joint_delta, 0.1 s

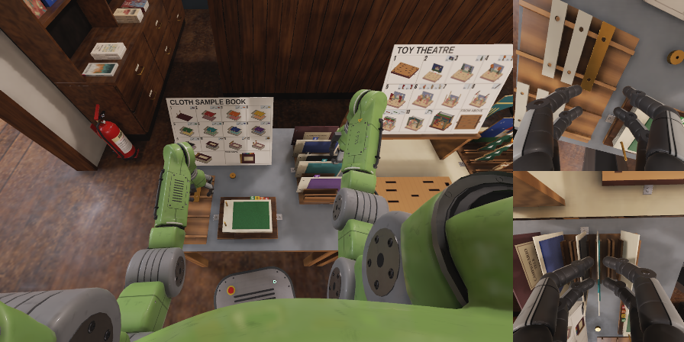R joints 26 -6 69 41 133 130 -64, 489 -393 974, 0 0 -100, -99 16 0, 12, tips 18 -14 146, 18 14 146, -18 14 147, -18 -15 146. L joints -7 -17 61 49 142 114 -112, 479 149 877, 0 0 -100, 16 -99 0, 59, tips 18 43 147, 18 -32 147, -18 -33 147, -18 32 147. Torso joints 817. Base. Head -10 60. Camera 99 -13 1647, 49 -9 -87, -17 -98 0

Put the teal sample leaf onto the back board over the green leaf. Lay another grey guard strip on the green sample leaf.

R500500500500500500500500t500500500i500500500m500499500r500500500 L562576454438528448384484t500489500i500506500m500506500r500494500 B500500500
